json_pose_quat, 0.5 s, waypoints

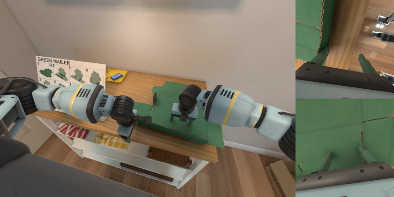R 547 -54 16, 11 0 -99, 1 -100 0, 80. L 420 171 29, 18 0 -98, -98 3 -18, 90. Base. Head 15 44. Camera 158 21 532, 69 19 -69, 26 -97 0
{"right": {"position": [0.547, -0.054, 0.016], "rotation": [0.002, -0.999, -0.004, -0.054], "gripper": 0.080}, "left": {"position": [0.420, 0.171, 0.029], "rotation": [0.065, -0.694, 0.715, -0.060], "gripper": 0.090}, "base": [0.000, 0.000, 0.000], "head": [0.262, 0.769]}

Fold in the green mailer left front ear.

{"right": {"position": [0.544, -0.054, 0.006], "rotation": [0.009, -0.999, -0.004, -0.049]}, "left": {"position": [0.467, 0.122, 0.030], "rotation": [0.061, -0.694, 0.715, -0.057], "gripper": 0.091}}
